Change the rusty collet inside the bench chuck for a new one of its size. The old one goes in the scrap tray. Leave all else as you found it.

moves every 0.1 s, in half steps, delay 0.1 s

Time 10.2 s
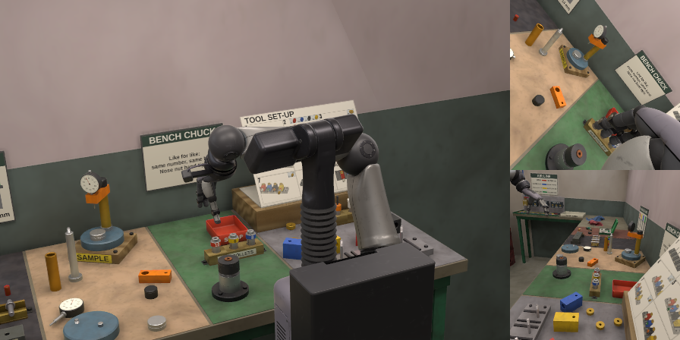C520 R469644590500600500462500593081t513490603i518589604m503590605r489590602e548617595

hold
R499500499
Ri501500500r500491501
Rm501500500r500464495
Ri502500500m502500500r502446473
Rr502456456
Rr502480460
Rr501497478
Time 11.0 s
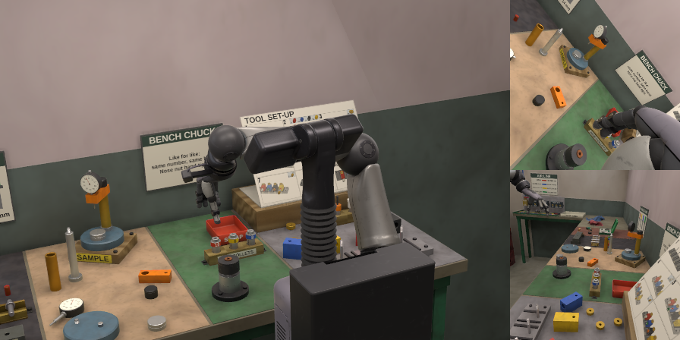C520 R469644590500600500462500593081t513490603i520589604m505590605r491537578e548617595

hold
Rt500501500i500499500m500499500r500500497
R507508507500506500500t500505501i500495501m500495500
R516524520500516500500i500495501
R529542536500526500500t500504501i500497501m500499500
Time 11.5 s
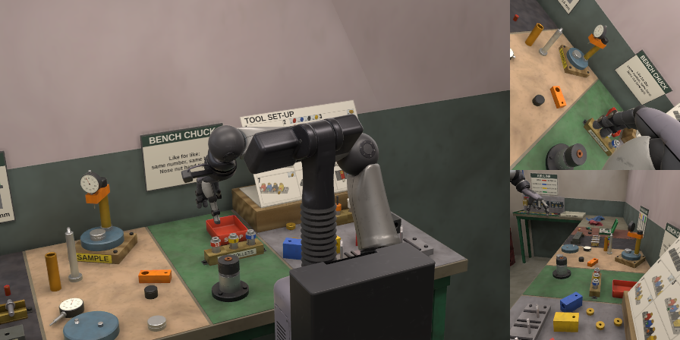C520 R470645590500600500463500593081t513491604i520587605m505588605r492534556e548617595

R538556549500534500500t500508502i500496501m500499501
R544564555501540499500t500501500i500499500m500498500
R546566558501542499500
R546568558500542500500
R546568558500542500500
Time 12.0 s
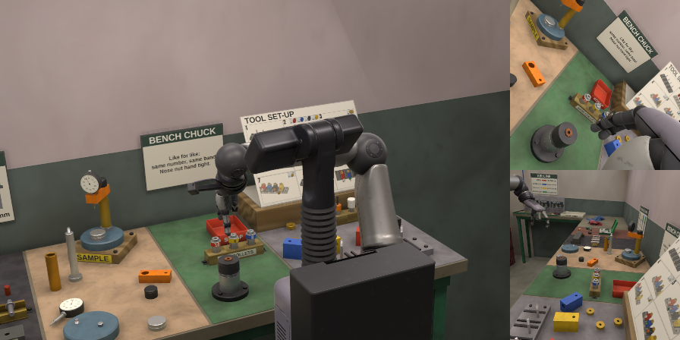C520 R478657601500600500489500599074t513497605i520583606m505584605r491534555e554619599

R546568558499542499500
R545566557499542499500
R545566557500542500500
R545566557501542499500
R541560549501536499500
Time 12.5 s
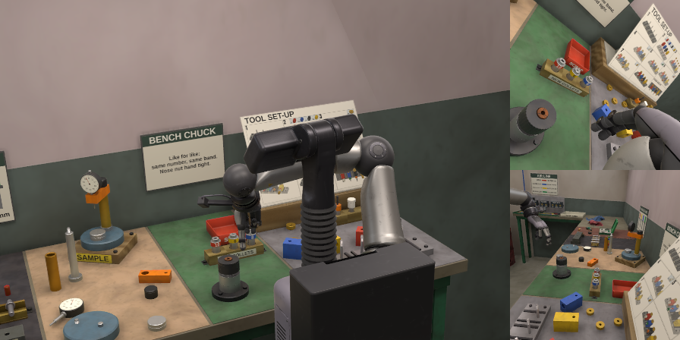C520 R489673615500600500522501598076t513495604i520583605m505583605r491534555e559623604

R531546539501530499500
R520530525500520500500
hold
hold
hold
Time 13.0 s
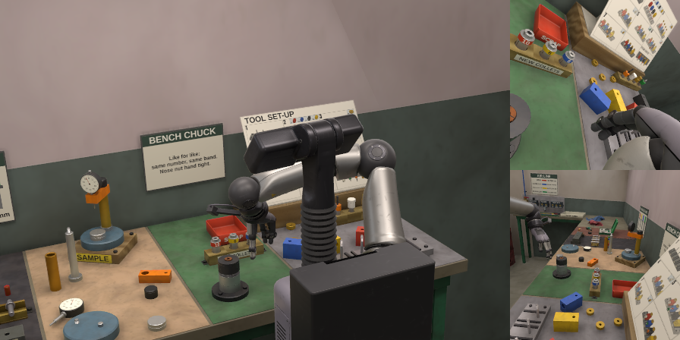C520 R496683623500600500542500591076t513495604i520583605m505583605r491534555e560625608

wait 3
R496498498
hold
hold
R499498499
hold
hold
B501500502
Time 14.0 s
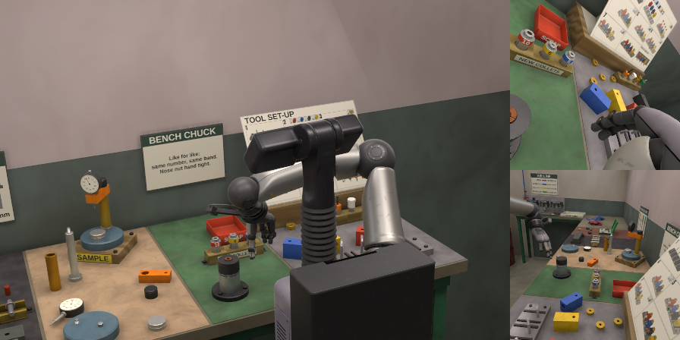C520 R495682623500600500542500591076t513495604i520583605m505583605r491534555e560625607

B509499513
B522499530
B533499544
B536499548
B530499541
